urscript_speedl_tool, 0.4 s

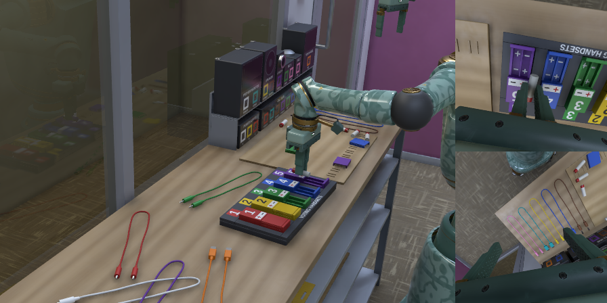R 575 445 2094, 0 100 0, -76 0 -65, 110. L 224 691 1476, 1 100 0, -53 1 -85, 13. Base. Camera 1555, 2 40 92, 100 -4 0

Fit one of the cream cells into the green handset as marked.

speedl(in_tool([0.000, 0.000, 0.000, 0.00, 0.00, 0.00]), a=5) # right
rq_move(0) # right
speedl(in_tool([0.076, 0.217, 0.008, -0.01, 0.00, -0.11]), a=5) # left
rq_move(235) # left
set_base([0.000, 0.000, 0.000])
